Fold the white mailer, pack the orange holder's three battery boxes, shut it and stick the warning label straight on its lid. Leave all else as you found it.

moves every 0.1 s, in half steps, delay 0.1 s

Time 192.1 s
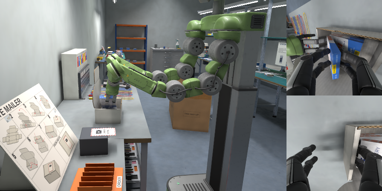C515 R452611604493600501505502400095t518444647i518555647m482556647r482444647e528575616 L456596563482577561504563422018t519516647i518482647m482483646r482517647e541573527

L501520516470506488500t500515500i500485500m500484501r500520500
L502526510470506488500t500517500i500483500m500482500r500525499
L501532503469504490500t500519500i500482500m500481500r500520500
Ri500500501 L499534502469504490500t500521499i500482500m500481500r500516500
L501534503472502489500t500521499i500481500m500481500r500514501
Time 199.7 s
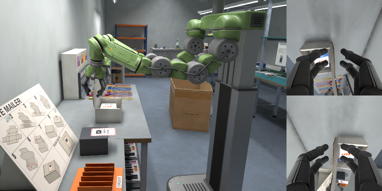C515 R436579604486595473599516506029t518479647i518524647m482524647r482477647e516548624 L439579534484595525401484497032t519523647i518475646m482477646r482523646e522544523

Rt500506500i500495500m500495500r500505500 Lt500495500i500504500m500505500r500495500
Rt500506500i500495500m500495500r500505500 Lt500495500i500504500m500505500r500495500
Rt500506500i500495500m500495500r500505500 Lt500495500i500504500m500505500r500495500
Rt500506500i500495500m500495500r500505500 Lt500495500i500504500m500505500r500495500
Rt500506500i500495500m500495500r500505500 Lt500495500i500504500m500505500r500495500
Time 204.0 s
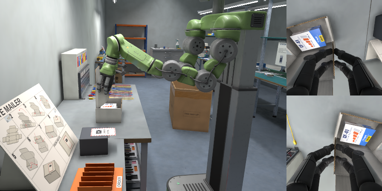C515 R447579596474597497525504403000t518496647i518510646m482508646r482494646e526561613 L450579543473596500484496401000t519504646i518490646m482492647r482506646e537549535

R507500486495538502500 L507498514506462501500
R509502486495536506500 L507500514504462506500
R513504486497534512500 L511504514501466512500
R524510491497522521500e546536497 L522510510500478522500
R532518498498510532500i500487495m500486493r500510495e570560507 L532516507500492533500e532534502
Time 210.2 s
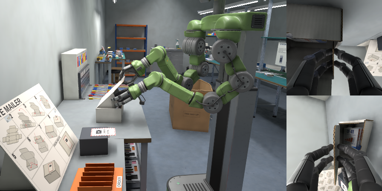C515 R471570576419559497559581502007t518492647i518516647m482514647r482491647e568583615 L465595546413548495507502400000t519504647i518490646m482491646r482505646e590588530

Rt500502499i500494498m500495498r500503498
Rt500508495i500483493m500484493r500513493
Rt500516490i500473486m500472486r500523485
Rt500520487i500468481m500467481r500529481
Rm500469482
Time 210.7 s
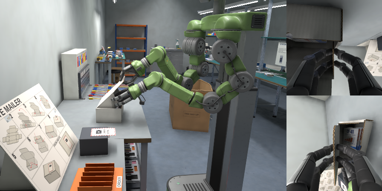C515 R471571576419559497559581502000t518497645i518511645m482510645r482497644e567583615 L465595546413548495507502400000t519504647i518490646m482491646r482505646e590588530

Ri500470483
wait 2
L504498500t500496498i500505498m500509496r500495498
L509494500t501500500i500501500m500501500r500499500
L517486501t500501500i500499500m500499500r500501500
L526478501t500501500i500498500m500499500r500502500
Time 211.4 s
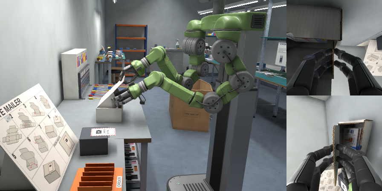C515 R471570576419559496559581502000t518497645i518510645m482510645r482497644e567583615 L465594546413548495507502400000t519505647i518489646m482490647r482506647e591588530

L539468503t500501499m500498499r500502499
L543460498t500502499i500497499m500498499r500503499
L538468471498502499500t500511499i500491500m500492499r500509500
L528480440t500516500i500485500m500487500r500514500
L518492420503498495500t500515500i500485501m500487500r500515500
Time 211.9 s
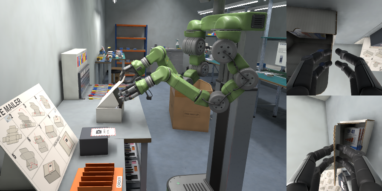C515 R471570576419559497559581502000t518498645i518510645m482510645r482497644e568583615 L475586542413549496506502400014t519513646i518483646m482485646r482512646e597587528

L507500419509494491500i500491501m500492501r500510501
L495504445517488484500i500498500
L489508472525482476500i500502500
L484508488532476471500r500501500
L484510492536472466500
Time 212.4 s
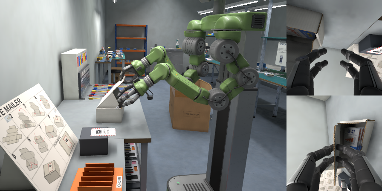C515 R471570576419559497559581502000t518498645i518510645m482510645r482497644e567583615 L474588528421561496517515403035t519525646i518474646m482475647r482524647e595583529

L481508493539472465500e419470497
Re503498504 L482508491539472465500e414478495
Re504498502 L482510491537472464500e418472490
L482510491537472464500
L482510491539472465500e424464482
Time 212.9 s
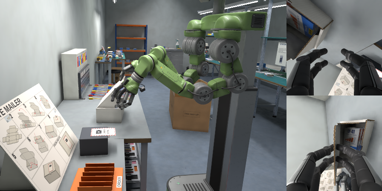C515 R471570576419559497559581502000t518498645i518510645m482510645r482497644e568583615 L470591526445583504549536420034t519525646i518475646m482475647r482525647e575576528

L483510490539472465500
L481512489539472465500
L481512493539472465500
L482512500538472467500
L480512508538472467500
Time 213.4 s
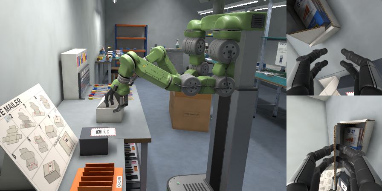C515 R471570576419559497559581502000t518498645i518510645m482510645r482497644e568583615 L464595525472592527580538454034t519525646i518475646m482475647r482525647e554562521

L480514515539474465500
L480514519539474465500
Re500498500 L482514520539472465500e448482475
Re500496500 L483514523538472467500e449500476
Re500496500 L483514521538474467500e452506475
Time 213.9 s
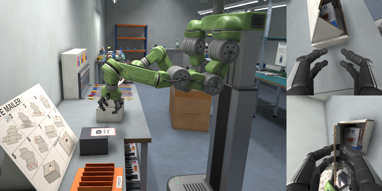C515 R471570576419559497559581502000t518498645i518510645m482510645r482497644e568583615 L460599530490585552596521484034t519525646i518475646m482475647r482525647e542554516

L484512519537474469500
L486510515529480476500
L491506509518488486500
L497502505508494493500
hold
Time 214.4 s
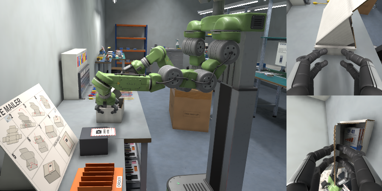C515 R471570576419559497559581502000t518498645i518510645m482510645r482497644e568583615 L456601534497571570600500504034t519525646i518475646m482475647r482525647e533553511

L502498501
hold
Lt500501501r500501500
Lt500512503i500489503m500488502r500512502
Lt500537502i500462502m500462501r500538501
Lt500560490i500441492m500438490r500557492
Lt500557481i500440482m500438481r500564480
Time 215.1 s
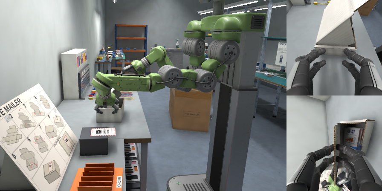C515 R471570576419559497559581502000t518498645i518510645m482510645r482497644e568583615 L456601534497571570600500504080t519549650i518453650m482453650r482547650e532552511

Lt500540480i500456480m500456480r500545480
Lt500519487i500476485m500478486
hold
Li500497497
Ri500471483r500528480 Lt500501498
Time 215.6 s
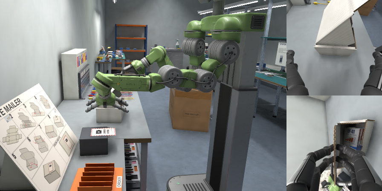C515 R471570576419559497559581502000t518498645i518510645m482510645r482497644e568583615 L456601534497571570600500504126t519600629i518399629m482398629r482602630e532552511

Re505492504 L504500502502500501500t500498501i500502501m500503502r500497501
L503508508506500501500i500504503m500504503r500497502
L504522515511502501500i500501501m500502502r500498501
L506542529517504501500t500498502i500503503m500503503r500498502
L507554541523506502500t500499500i500499499m500501500r500499500
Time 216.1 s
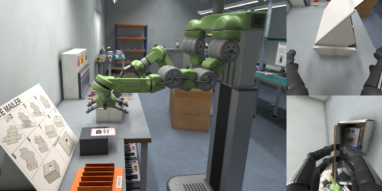C515 R471570576419559497559581502000t518498644i518510645m482510645r482497644e569581616 L456604536498568573600500503126t519599629i518402632m482401631r482599631e532553510

L507552541522504500500
L504538533518502500500
L502522523513500502500m500499499r500501499
L502512514508500502500
L504504506
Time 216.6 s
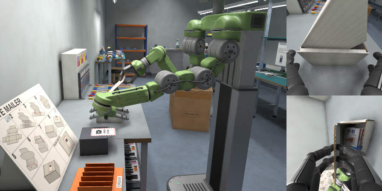C515 R471570576419559497559581502000t518498644i518510645m482510645r482497644e569581616 L457615545500554584600500500126t519598629i518402631m482403632r482597632e529559511

hold
hold
hold
Lt500497503i500503502m500503502r500497502
Lt500492508i500509506m500509506r500491506
Lt500489510i500513508m500513508r500487508
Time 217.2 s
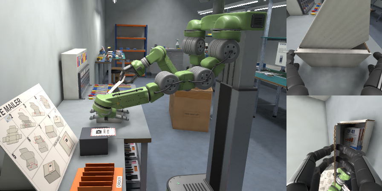C515 R471570576419559497559581502000t518498644i518510645m482510645r482497644e569581616 L457615546500553585600500500126t519597629i518402631m482402632r482597632e529560511

Lt500489509i500511508m500511508r500489508
Lt500488508i500510506m500510506r500490506
Lt500488507i500508505m500512507r500488507
Lt500490506i500500499m500513506r500487506
Lt500504497i500499499m500511504r500489504
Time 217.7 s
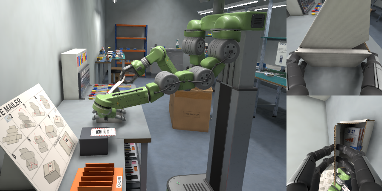C515 R471570576419559497559581502000t518498644i518510645m482510645r482497644e569581616 L457615546500553585600500500126t519580643i518414640m482419642r482581643e529560511

Lm500498499r500490502
Lr500492501
Lt500494503i500507504m500506503r500491504
Lt500487506i500516507m500516506r500483505
Lt500484507i500523509m500523507r500475506
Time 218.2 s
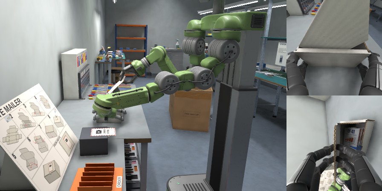C515 R471570576419559497559581502000t518498644i518510645m482510645r482497644e569582616 L457615546500553585600500500126t519583641i518413639m482421643r482571646e529560511

L503500504m500522506
Li500517506m500522506r500474505
Li500515506
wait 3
R500496500500502509500
R499492502500504518500
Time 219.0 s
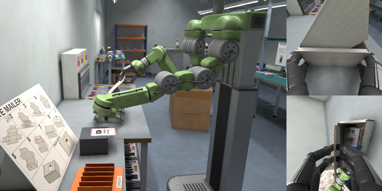C515 R471570576419559497559581502000t518498644i518510645m482510645r482497644e569581616 L457615545500553585600500500126t519575645i518420641m482423644r482570647e529560511

R496490503501506531500
R494490504499506544500
R495494502498504550500
R496502503499502553500
R501510503500500555500i500472484r500530479 Li500514506m500523507r500473505
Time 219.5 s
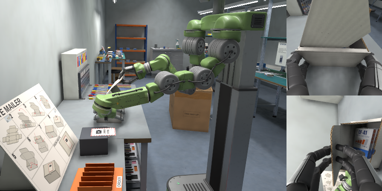C515 R469568576406534501534594500000t518496645i518510645m482510645r482496645e576589620 L457615546500553585600500500126t519575645i518420641m482423645r482570647e529560511

R505518503500500555500
R510530502500502551500
R511544501500500547500 Lr500475505
R504554500499500530500
R494562499i500474485m500471483
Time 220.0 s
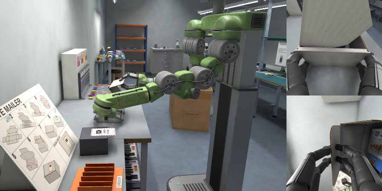C515 R471573576401489500489599500000t518496645i518509645m482509645r482496645e585599630 L457615546500553585600500500126t519574645i518419641m482423645r482570647e529560511

R478560500499502497500 Lt500494502r500474504
R469552501500500491500
R480536500501500489500t500518489i500472483m500469480r500527482
R500526500499502488500t500517490i500470481m500467478 Li500516506r500475504
R529518500
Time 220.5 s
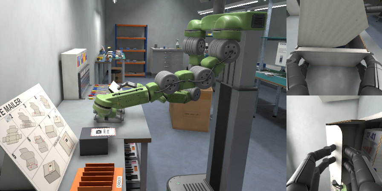C515 R467584576401486499486599500000t518499643i518512647m482512647r482497643e585602629 L457615546500553585600500500126t519574645i518419641m482423645r482569647e529560511

R548510501500502491500
R547504500500500491500t500516491i500468480m500465477r500527484 Lm500526507r500475505
R533502500500500491500
R516502499i500470482m500467479
Li500513506
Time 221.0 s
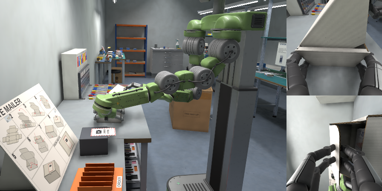C515 R477586576400492500492600501000t519498644i518510646m482510646r482498643e589601634 L457615546500553585600500500126t519574645i518420641m482423645r482570647e529560511

R502502501
hold
Rt500513493i500477487m500474485r500520488
Rt500505498i500492497m500491496r500507497
Rt500499500i500501500m500501500r500499500
Rt500499500i500501500m500501500
Rt500498500i500501500m500501500r500498500
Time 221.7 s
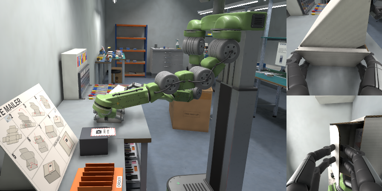C515 R478586576400493500493600500000t519497645i518512647m482512646r482497644e589600635 L457615546500553585600500500126t519574645i518419641m482423645r482570647e529560511

Rt500498500i500502500m500501500r500498500
Rt500492500i500505499m500505499r500493500
Rt500483501i500511500m500511500r500483502
Rt500478501i500512500m500513500r500477502
Rt500487501i500508500m500508500r500479501
Rm500503500r500484500
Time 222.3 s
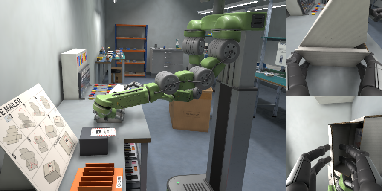C515 R477587576400493500493600500026t519479646i518522646m482522646r482480646e589600635 L457615546500553585600500500126t519574645i518419642m482423645r482570647e529560511

Rt500501500i500501500r500496500
Rt500502501r500504501
Rr500507501 Lt500495502i500513505r500473505
hold
Rr500504500
